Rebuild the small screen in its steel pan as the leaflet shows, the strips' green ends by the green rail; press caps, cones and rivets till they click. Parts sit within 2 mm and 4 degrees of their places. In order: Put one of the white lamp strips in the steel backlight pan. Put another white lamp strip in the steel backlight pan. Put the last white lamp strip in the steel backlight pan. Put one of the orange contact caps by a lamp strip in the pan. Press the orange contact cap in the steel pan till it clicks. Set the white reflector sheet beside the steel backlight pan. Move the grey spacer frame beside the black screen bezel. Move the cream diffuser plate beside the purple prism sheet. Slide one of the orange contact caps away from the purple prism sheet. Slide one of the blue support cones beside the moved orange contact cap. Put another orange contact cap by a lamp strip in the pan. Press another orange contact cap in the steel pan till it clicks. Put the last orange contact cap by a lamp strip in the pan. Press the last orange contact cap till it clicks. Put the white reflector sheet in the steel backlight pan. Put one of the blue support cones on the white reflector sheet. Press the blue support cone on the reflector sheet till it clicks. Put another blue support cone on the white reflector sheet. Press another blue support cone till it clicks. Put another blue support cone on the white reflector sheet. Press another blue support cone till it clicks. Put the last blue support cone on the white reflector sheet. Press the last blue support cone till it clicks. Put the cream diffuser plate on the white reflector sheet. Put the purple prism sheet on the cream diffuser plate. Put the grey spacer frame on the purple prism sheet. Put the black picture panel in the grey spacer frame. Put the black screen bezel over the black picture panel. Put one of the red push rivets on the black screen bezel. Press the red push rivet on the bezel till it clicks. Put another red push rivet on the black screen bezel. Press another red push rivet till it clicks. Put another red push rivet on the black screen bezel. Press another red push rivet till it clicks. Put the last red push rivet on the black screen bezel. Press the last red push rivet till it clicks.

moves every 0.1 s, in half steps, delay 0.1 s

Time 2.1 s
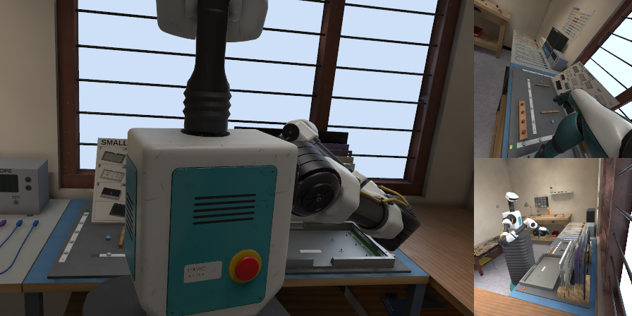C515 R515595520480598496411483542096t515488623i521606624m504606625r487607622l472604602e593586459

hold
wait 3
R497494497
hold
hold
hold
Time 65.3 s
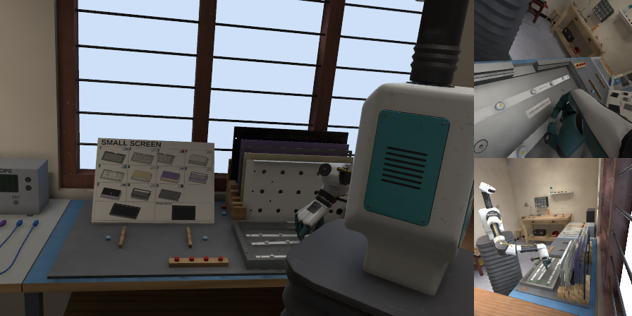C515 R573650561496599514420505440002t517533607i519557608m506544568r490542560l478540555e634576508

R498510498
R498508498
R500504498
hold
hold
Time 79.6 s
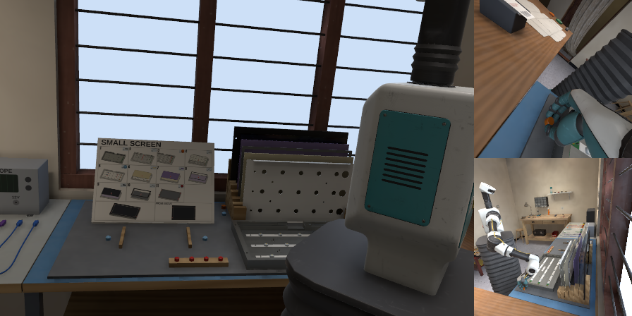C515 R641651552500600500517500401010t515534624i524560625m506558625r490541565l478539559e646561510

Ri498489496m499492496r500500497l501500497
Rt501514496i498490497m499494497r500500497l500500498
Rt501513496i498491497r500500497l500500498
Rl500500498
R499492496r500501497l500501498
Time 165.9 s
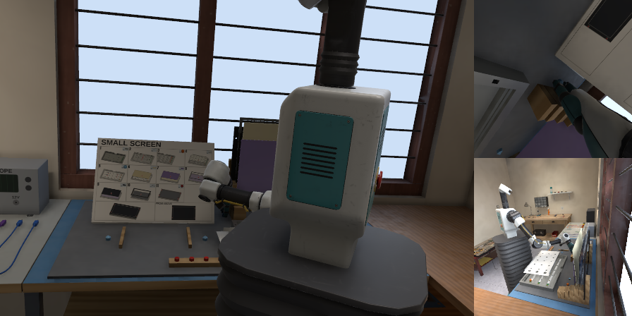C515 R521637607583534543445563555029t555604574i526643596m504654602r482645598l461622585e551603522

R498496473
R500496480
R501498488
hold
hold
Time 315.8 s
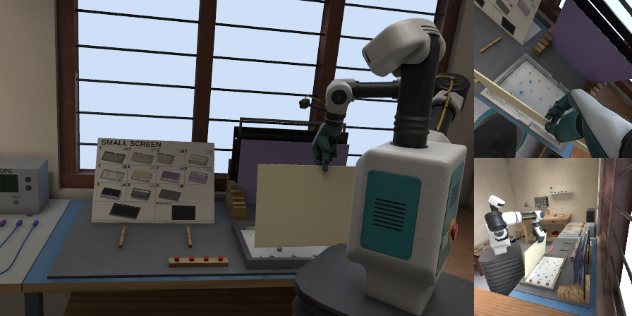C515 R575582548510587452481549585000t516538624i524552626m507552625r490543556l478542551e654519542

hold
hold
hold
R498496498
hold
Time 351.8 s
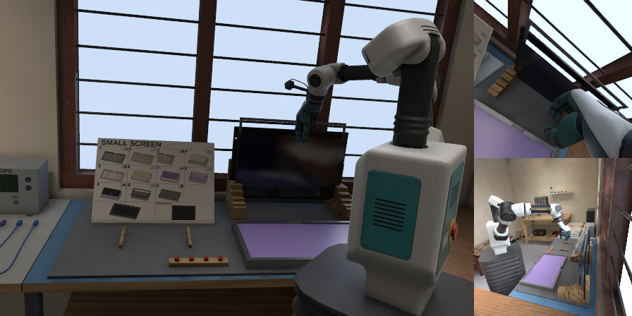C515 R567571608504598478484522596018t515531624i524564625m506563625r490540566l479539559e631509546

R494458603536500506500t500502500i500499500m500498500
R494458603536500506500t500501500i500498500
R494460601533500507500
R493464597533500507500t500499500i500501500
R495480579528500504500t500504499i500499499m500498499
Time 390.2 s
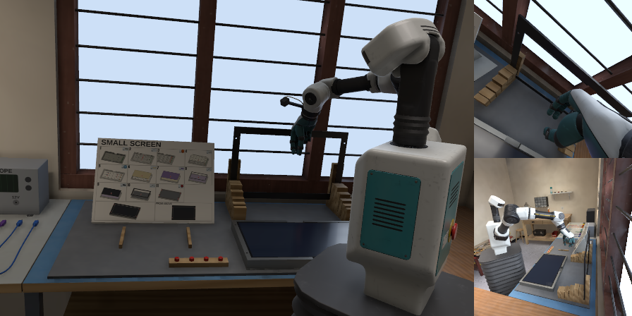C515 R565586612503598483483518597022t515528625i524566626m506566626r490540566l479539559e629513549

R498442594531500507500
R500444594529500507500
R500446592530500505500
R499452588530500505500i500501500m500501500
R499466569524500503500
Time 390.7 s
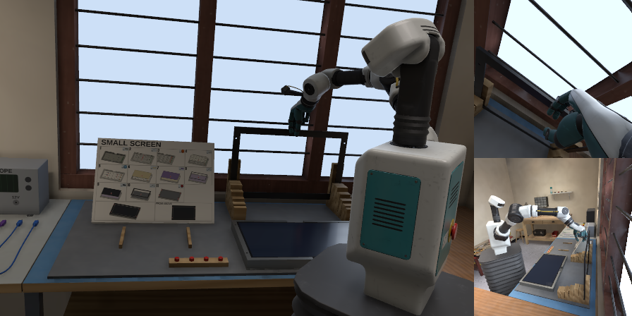C515 R564571640499599510483490598023t515528625i524566626m506566626r490540566l479539559e622514551

R499482549518500504500
R501494525
R501498506506500501500
R501496496
hold
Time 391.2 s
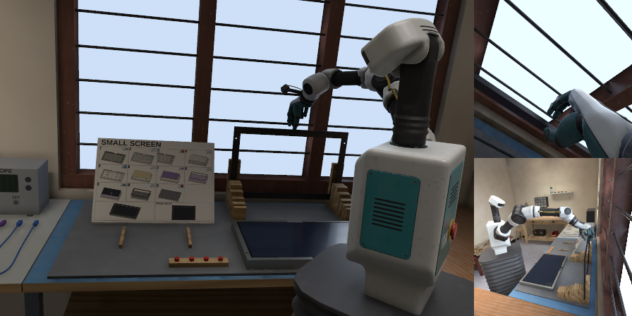C515 R564569650497598520483479596024t515528625i524567626m506567626r490540566l479539559e618516553

hold
hold
R499508496
R497520493
R497526493
R499524494
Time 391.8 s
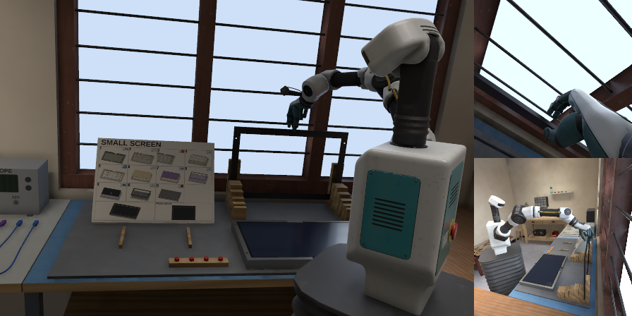C515 R563570650497598521483479596024t515528625i524567626m506567626r490540566l479539559e618516553

R501514494
hold
hold
Rt500506500i500494500m500494500
R501496496
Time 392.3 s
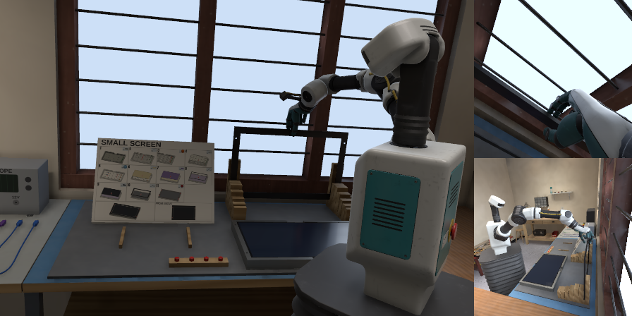C515 R563574649497598521483479596024t515528625i524566626m506567626r490540566l479539559e618517554

Rt500506500i500494500m500494500
Rt500506500i500494500m500494500
Rt500505500i500494500m500494500
Rt500505500i500494500m500494500
Rt500506500i500493500m500494500
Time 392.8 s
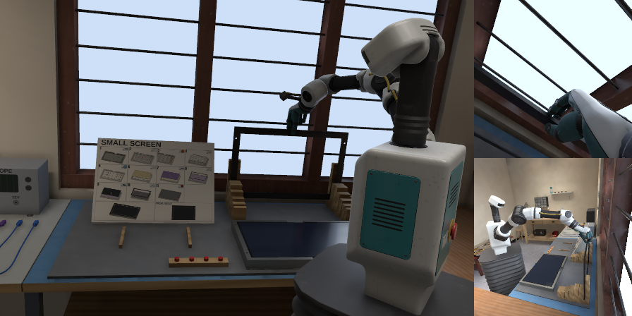C515 R563574649497598521483479596005t515537625i524557626m506556626r490540566l479539559e618517554

Rt500504499i499497499m500499499
Rt501509497i498494497m500498498r500500498l500500499
Rt502515494i497490495m500496497r500500497l500500497
Rt502516494l501500497
Rr500500497
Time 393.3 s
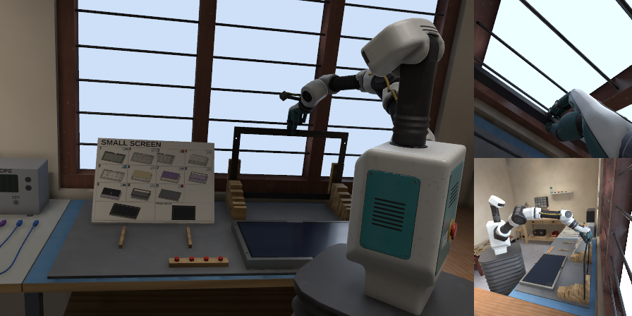C515 R563575649497598520483479596000t515539625i524555626m507553625r490540564l479539557e618517554

Rm499495498r500500497l501501497
hold
Rr500500497l500500498
Rr500500497l500500498
hold
hold
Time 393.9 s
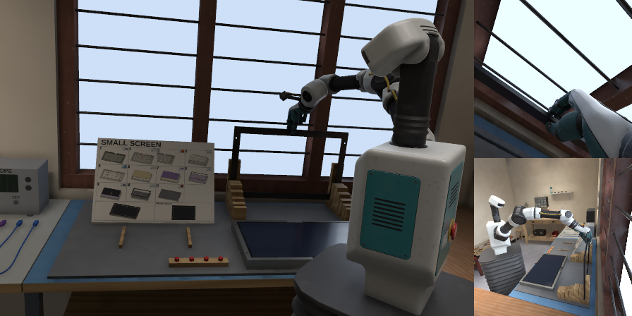C515 R563574649497598520483479596000t515539624i524555626m506553625r491540559l479539554e618517554

Rm500496498r499501498l500501499
R499494496
hold
R501494496r500502499l500501499
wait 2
R501476496
R501456496
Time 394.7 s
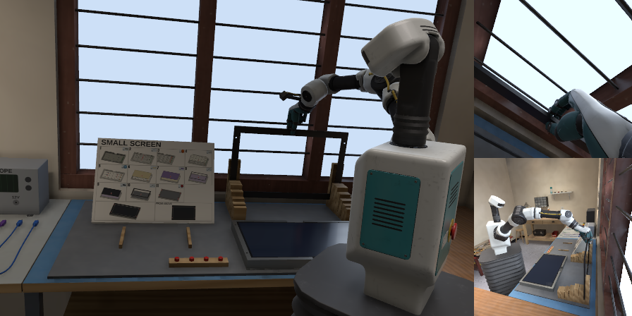C515 R563574649497598520483479596000t515539624i524555626m506553625r490542556l478541551e618517554

R500432500500500500500
R498422502496500499500
R499412496494500499500
R501418478492498498500
R507442442486498499500
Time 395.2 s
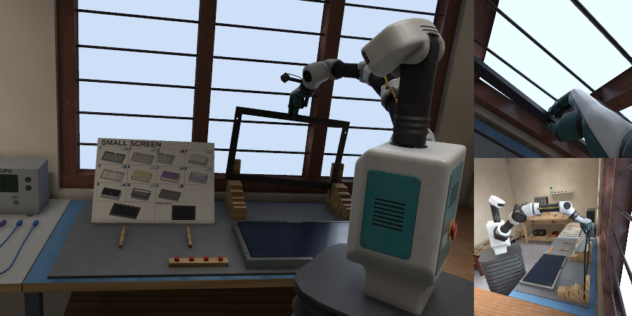C515 R563559650498598518484482597000t515539624i524555625m506553625r490542556l478542551e615514552

R513472406482500498500
R517494385480500498500
R516500383480500496500
R515508385479500495500
R513516386477500495500
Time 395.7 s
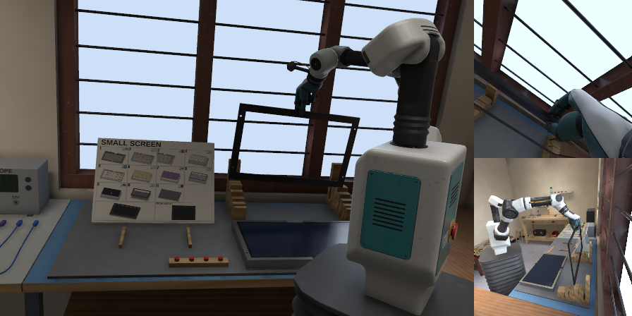C515 R566553626500600502483498598000t515540624i523553625m506553625r490542556l478542551e626506544

R511522386476500497500
R513526388479502495500
R513528388479502495500t501513495i499495498r500501499
R513528388479500495500
R511528388478500497500
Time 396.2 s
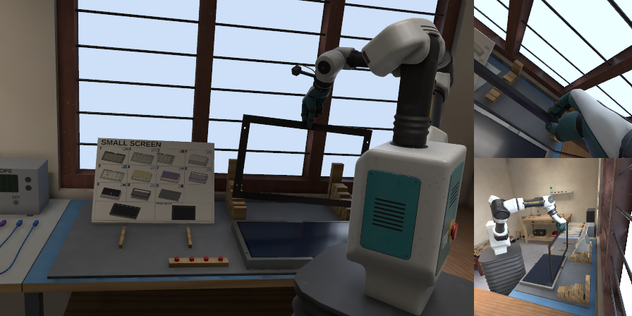C515 R569559601503599486484514598000t515540624i524553625m506553625r490542556l478542551e639505539

R511528388478500497500
R511528388479500495500
R513528388479500495500
R510528390479500495500
R509526393478500497500
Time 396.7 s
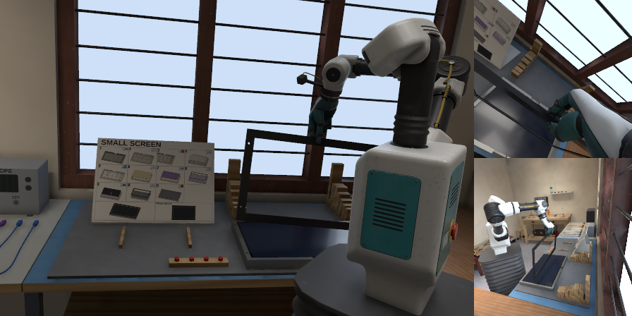C515 R573567570506594467484533593000t515540624i524553625m506553625r490543556l478542551e649508537

R510524402480500498500
R509522414482500496500
R505518429486500497500
R502512443488500497500
R501506459
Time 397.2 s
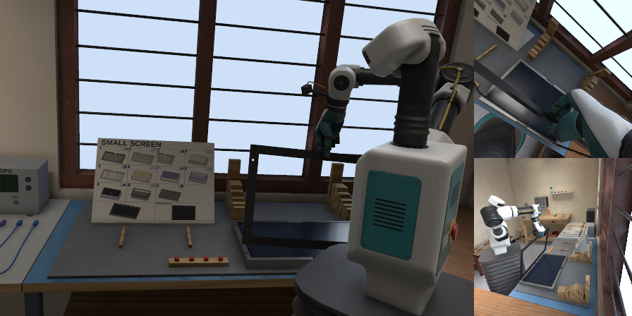C515 R575572550508589455485545588000t515539624i524553625m506553625r490543556l478542551e654512537

R502504474494500499500
R500500484
R498500489496500499500
R498498491
R500498492498500500500
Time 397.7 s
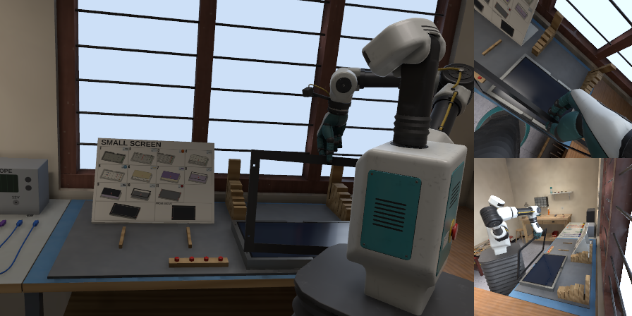C515 R576574543508587451486549586000t515539624i524553625m506553625r490543556l478542551e655513537

R499498494
Rt500514495
hold
hold
hold
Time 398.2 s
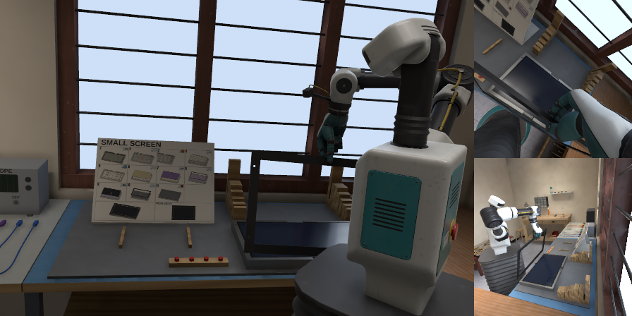C515 R576574542509587451486550585000t515539624i524553625m506553625r490543556l478542551e655513537

hold
hold
hold
hold
R496498499
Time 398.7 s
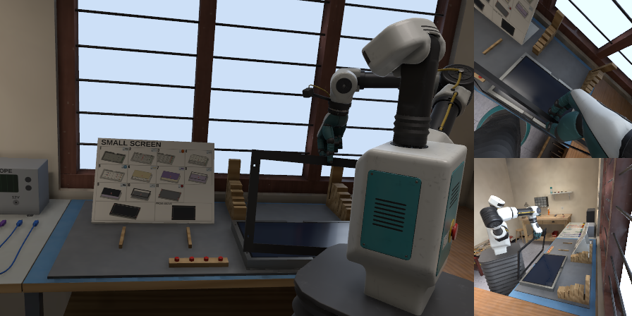C515 R576574542509587451486550586000t515539624i524553625m506553625r490543556l478542551e655513537

hold
hold
hold
R500506492500498498500
R502516484501496496500
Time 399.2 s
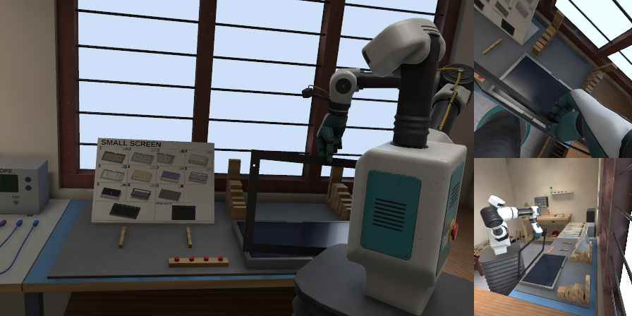C515 R576574543509587451486550586000t515539624i524553625m506553625r490543556l478542551e654513537

R503528478501492494500
R505532479501490494500
R503528486501492494500
R500520500501494496500
R498510510
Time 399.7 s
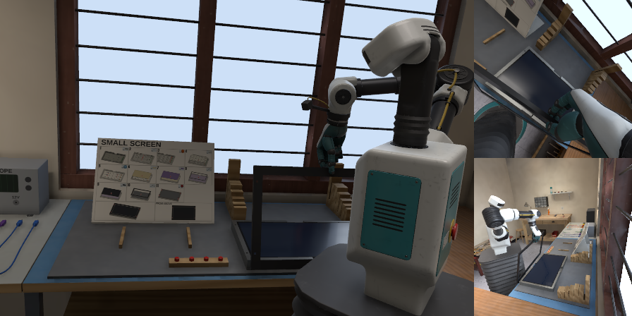C515 R578582539516587453483550585000t515539624i524553625m506553625r490543556l478542551e653514539

R495504513
R490500510i499496499m500497499
R485498505
R484498500500502500500
R487498503500504500500
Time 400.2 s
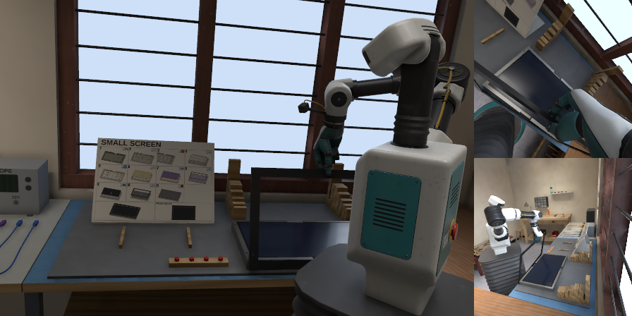C515 R576583542516587453482550585000t515540624i524554625m507554625r490543556l478542551e650512539

R492498507500506500500
R496500509500506498500
R497500512
R497500512
R499500514500502500500
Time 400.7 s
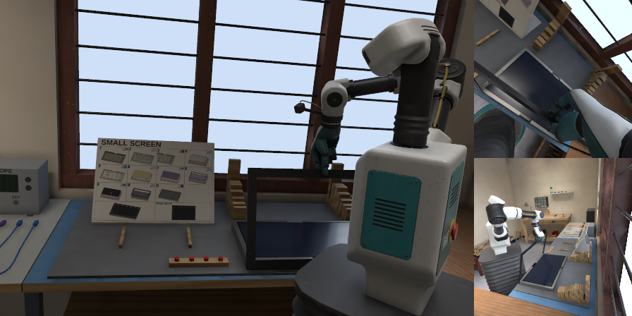C515 R574584544515587452486550586000t515540624i524554625m507554625r490543556l478542551e648510539

R499502514
R498500510500500500500
hold
R498496498
hold
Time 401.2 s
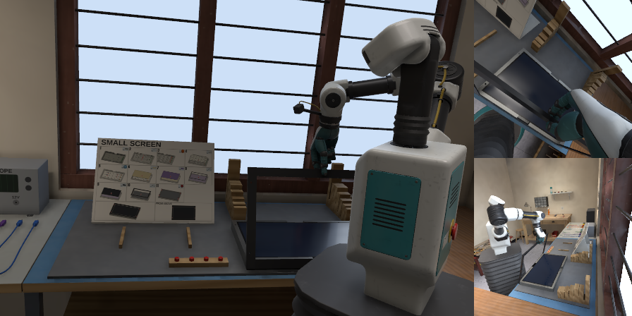C515 R574585547515586452486550586000t515540624i524554625m507554625r490543556l478542551e648512541

hold
hold
R496502518496500499500
R493508539492500500500
R490518561488502499500
R490526574486502499500
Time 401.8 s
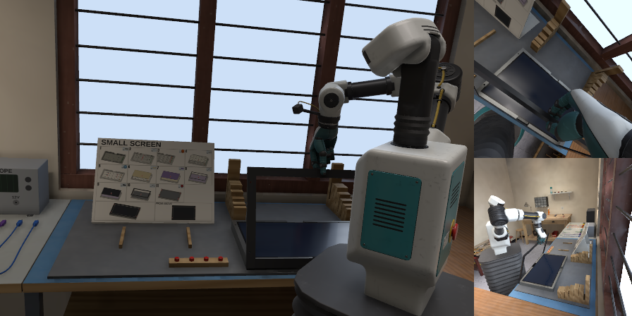C515 R574586550515585450486552584000t515540624i524554625m507554625r490543556l478542551e647514542

R488538583484502498500
R485546587484502500500
R483556584484502500500
R484564582482502500500
R487572575479502502500
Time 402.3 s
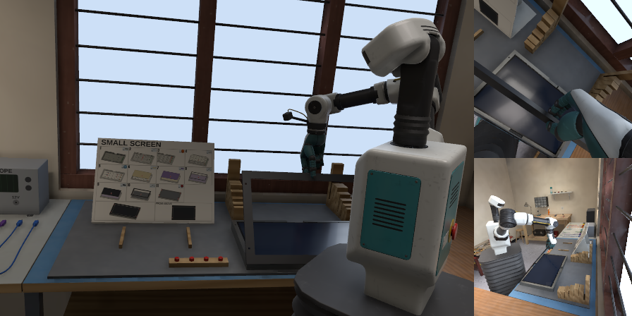C515 R571596571515577438488564576000t515540624i524554626m507554625r490543556l478542551e636518551

R489578569481502502500
R490584561485502503500
R490588553489502502500i498492497m499496498
R492592545494502501500
R494592538
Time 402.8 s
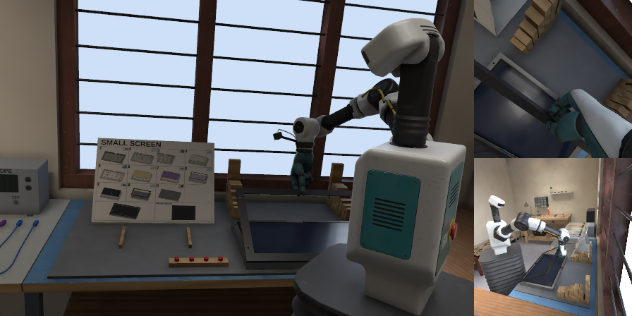C515 R568617588514565425489576564000t515540624i524557626m507554625r490543556l478542551e617529560

R496586528504502501500
R498574518510500502500
R499558512514500503500
R500544508514500503500
R501528504512502503500t502513495m499491495
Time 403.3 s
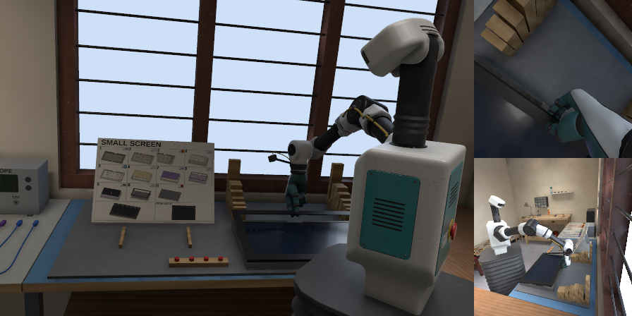C515 R567638594514566426489575565005t514539624i525560627m506557627r490543556l478542551e606541563

R500516500512500503500
R500508498512500503500
R500504498510500502500m500491496
R500504498510500502500
R500506498510500502500
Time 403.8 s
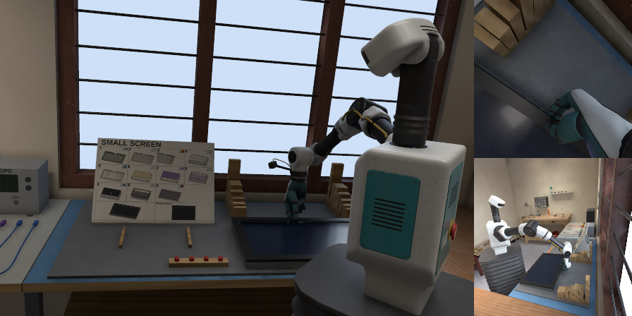C515 R567644595512571431488570570008t514537624i525561627m506559628r490543556l478542551e606542564

Rm499489494
hold
hold
R503498495506500501500t501508498i499493498m500494497
R506498493510500502500t501500500i500500501m501500500
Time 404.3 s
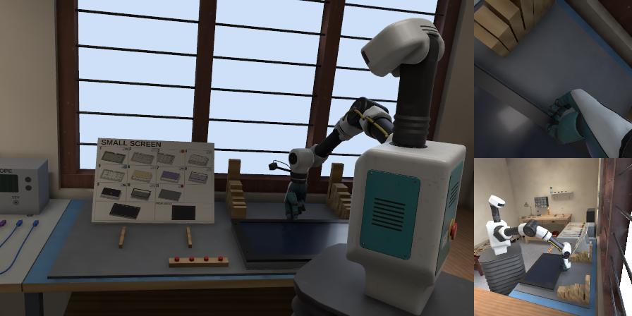C515 R567645595512574433488568573009t514537624i525561627m506559628r490543556l478542551e606542563

R506498493514500503500t500498500i500502500m500502500
R506500491514500503500t500496500i499503499m500503499
R504500493514500501500t499490500i499503497m499509498r500499502l500499501
R504498493512498501500t499490500i499509497m500507497r500497503l501497503
R501498494512498501500t499491500i500504498m500503498r500498506l500498505
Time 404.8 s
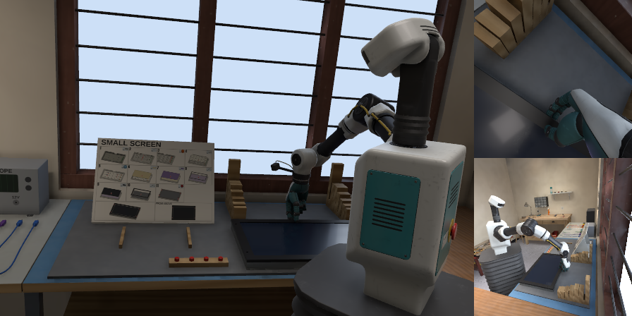C515 R567645595510580441487560579021t515530624i524565627m506567627r490542557l478541551e610539563

R500496498512500503500i500499500m501498499r500499504
R500496500514500503500t501502500i500496500l500500502
R500496500514500503500t501504500m500498500r500500502l500501503
R500494500512500501500
R500494500510500502500t501505500r500500502l501500502
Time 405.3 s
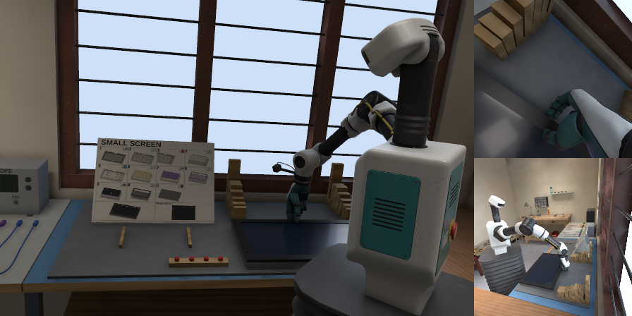C515 R567645596509586450485550585026t514525625i524566626m506566626r490540562l478540557e613537562

R500496500508500502500r500500502l501500501
Rt501505500r500500502
Rt501506499r500500502l500500501
hold
Rt501507499
Rt501507499
hold
Rt501507499
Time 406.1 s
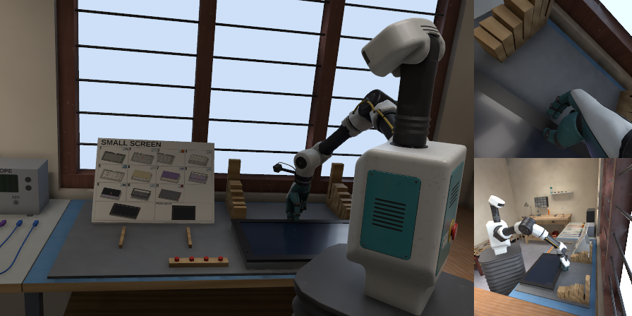C515 R567645596508588454485547587024t515527625i524566626m506566626r490540566l478540559e614536562

Rt501507498
R500494498
R500488500
R499474504
R499456504t500501500
R502444500502504500500t499497501
R507444495504510499500t499496501
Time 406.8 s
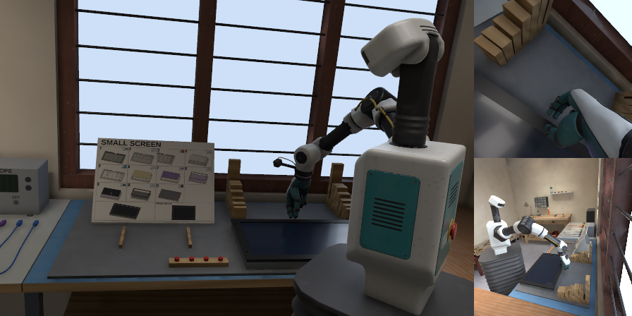C515 R567639598508589454485547587018t516533623i524566626m506566626r490540566l478540559e616534562

R511440494507518497500t499496501
R515436495511524496500
R519430496513530497500
R521430497515532497500
R521430497515532497500
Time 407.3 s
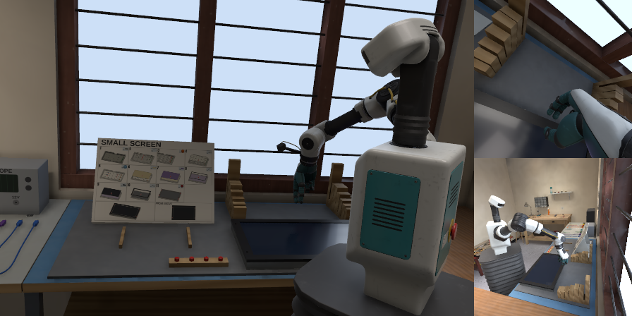C515 R570624598501592461503539592022t515528625i524566626m506566626r490540566l479540559e625527558

R522430495515534497500
R520430494515534497500
R520430494515534495500
R520434494513530495500
R517438496513528497500
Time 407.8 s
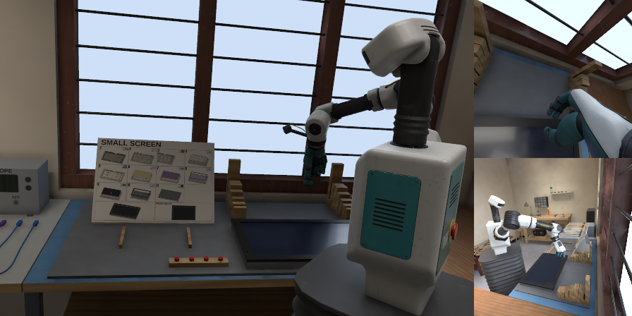C515 R574610598494596474528527592022t515528625i524566626m506566626r490540566l479540559e634522553

R513450497509522498500
R509466496507516497500
R505480497
R501490496502504498500
hold
